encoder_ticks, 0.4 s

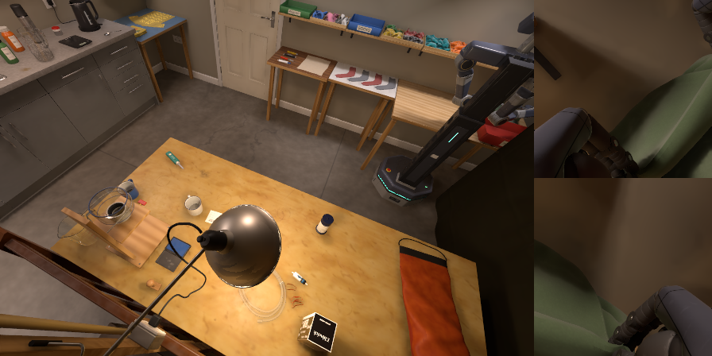R joints 37 13 15 83 -130 55 118, 497 -478 96, 45 -5 -89, 89 -9 45, 0, tips 13 42 123, 22 53 126, 4 55 126, -13 47 122, -28 49 110. L joints -76 36 28 52 -72 -40 65, 477 -267 95, 45 -14 -88, -84 28 -47, 0, tips 16 -38 124, 22 -50 125, 5 -47 126, -13 -47 122, -28 -49 109. Torso joints 642. Base. Camera -1955 635 1127, 54 25 -80, 51 -86 7
2472,2194,2224,2987,563,2673,3385,0,13,42,123,22,53,126,4,55,126,-13,47,122,-28,49,110,1187,2460,2362,2644,1230,1594,2788,0,16,-38,124,22,-50,125,5,-47,126,-13,-47,122,-28,-49,109,642,0,0,2048

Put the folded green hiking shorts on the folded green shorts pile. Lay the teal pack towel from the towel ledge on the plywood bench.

2474,2191,2224,2988,544,2682,3394,0,21,81,99,18,26,112,5,41,119,-13,47,122,-28,49,110,1178,2459,2375,2648,1255,1589,2760,0,22,-79,99,18,-24,111,5,-34,118,-13,-47,122,-28,-49,109,642,0,0,2048
